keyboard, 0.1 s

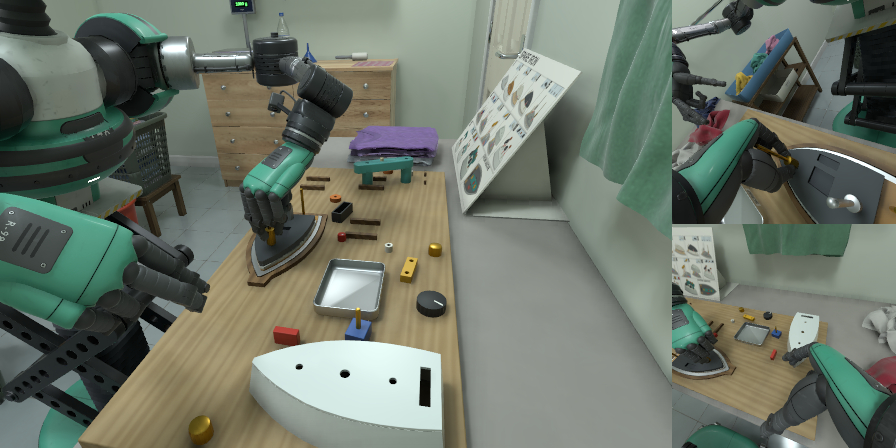R -192 211 292, -4 80 59, 96 20 -19, 96, tips 15 -9 124, 23 102 126, 7 103 125, -10 40 66, -21 39 60. L -114 292 522, -3 100 0, 74 3 68, 1, tips 15 -35 124, 17 -58 126, 7 -45 63, -11 -43 56, -22 -42 51. Base. Camera 364, -2 48 88, 100 4 0

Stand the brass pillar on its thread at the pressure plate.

L> a1 w1 e12 x1
